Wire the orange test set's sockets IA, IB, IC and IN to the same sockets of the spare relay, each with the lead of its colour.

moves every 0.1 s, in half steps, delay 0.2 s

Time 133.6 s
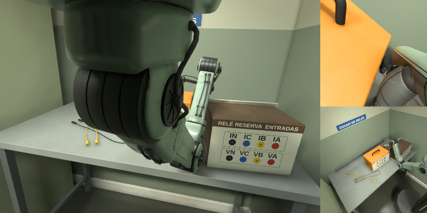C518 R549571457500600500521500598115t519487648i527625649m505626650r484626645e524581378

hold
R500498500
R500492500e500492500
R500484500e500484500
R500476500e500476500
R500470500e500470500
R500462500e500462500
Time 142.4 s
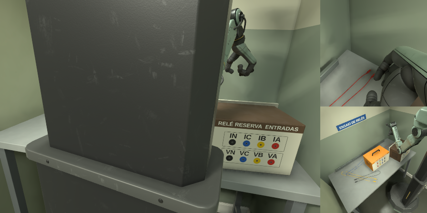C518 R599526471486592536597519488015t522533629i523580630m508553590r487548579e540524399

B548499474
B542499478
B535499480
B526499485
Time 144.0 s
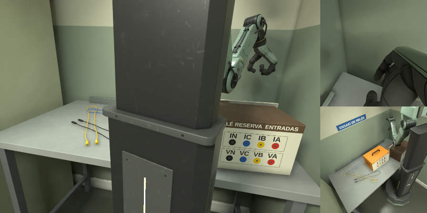C518 R630526487491592537595519475015t522533629i523580630m508553590r487548579e560524421

R499586480492546496500
R499592478492550496500
R499594476492550496500
R499594476492550494500
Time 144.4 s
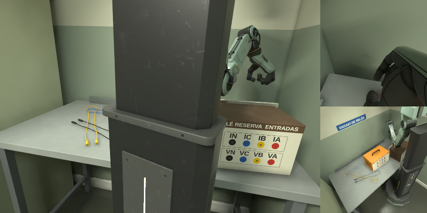C518 R631540483502594534585517450015t522533629i523580630m508553590r487548579e554527418

R499596476492552494500
R499594476492552494500
R498592474492550494500
R496594472492548494500
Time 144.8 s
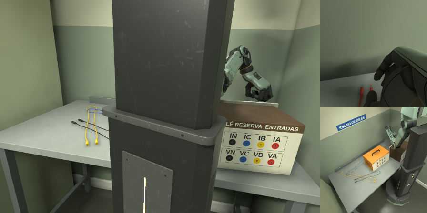C518 R631562477516595525560511420015t522533629i523580630m508553590r487548579e551528418

R492590470494546492500
R490578473496540492500
R490564475496532494500
R491548479498522494500
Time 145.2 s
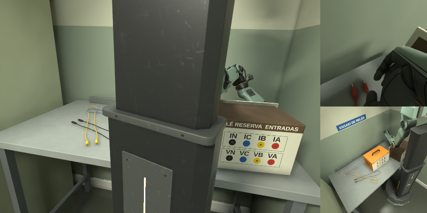C518 R630585470529595509523502403015t522533629i523580630m508553590r487548579e553525424

R493534484500514494500
R496516492
R500504498
R500500500
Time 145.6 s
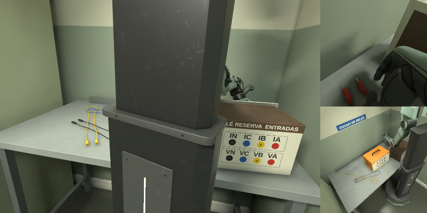C518 R629594465534594503509500400015t522533629i523580630m508553590r487548579e554524425

hold
R502502500
R514512495
R526522492
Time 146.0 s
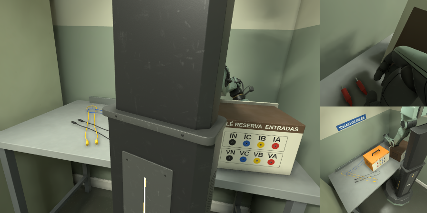C518 R629595465534594503508500400015t522533629i523580630m508553590r487548579e554524425

R532526492
R529528490
R518526495
R504524498
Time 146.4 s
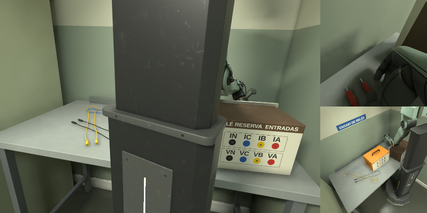C518 R634599464534594503508500400015t522533629i523580630m508553590r487548579e558522427

R500520500
R500516500500500500500
R500508500
Rt500499501
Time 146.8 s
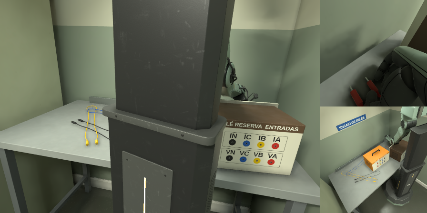C518 R636604463534594503508500400015t522533629i523580630m508553590r487548579e560520429

hold
Ri499501501
Rt500501501i500499501
Rt500504501i500496501
hold
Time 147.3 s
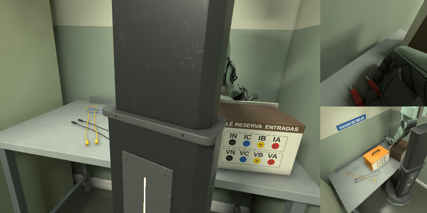C518 R636605463534594503508500400014t522533628i523580630m508553590r487548579e561520429

R500508498t500504500i501495500
Ri500495500
Ri500495500
Rt499502501i500496501
